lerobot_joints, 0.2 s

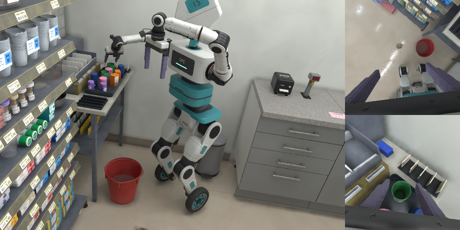R joints 94 111 -98 110 -131 94 -80, 221 -723 121, -13 -61 -78, -98 21 0, 72. L joints 143 20 -114 79 -42 98 -128, 428 107 381, 0 0 -100, 0 -100 0, 128. Torso joints 325. Base. Camera 1307 1252 952, -59 -64 -49, -78 62 12
{"right_j1.pos": 94.5, "right_j2.pos": 111.3, "right_j3.pos": -98.0, "right_j4.pos": 109.6, "right_j5.pos": -131.1, "right_j6.pos": 94.3, "right_j7.pos": -79.8, "right_grip.pos": 57, "left_j1.pos": 142.9, "left_j2.pos": 20.3, "left_j3.pos": -113.9, "left_j4.pos": 79.4, "left_j5.pos": -42.1, "left_j6.pos": 98.3, "left_j7.pos": -127.9, "left_grip.pos": 100, "t1.pos": 325.0, "forward.pos": 0.0, "left.pos": 0.0, "turn_left.pos": 0.0}

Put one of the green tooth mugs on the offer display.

{"right_j1.pos": 92.6, "right_j2.pos": 110.6, "right_j3.pos": -101.2, "right_j4.pos": 108.6, "right_j5.pos": -131.8, "right_j6.pos": 90.5, "right_j7.pos": -76.6, "right_grip.pos": 57, "left_j1.pos": 142.9, "left_j2.pos": 20.3, "left_j3.pos": -113.9, "left_j4.pos": 79.5, "left_j5.pos": -42.1, "left_j6.pos": 98.3, "left_j7.pos": -127.9, "left_grip.pos": 100, "t1.pos": 325.0, "forward.pos": 0.0, "left.pos": 0.0, "turn_left.pos": 0.0}
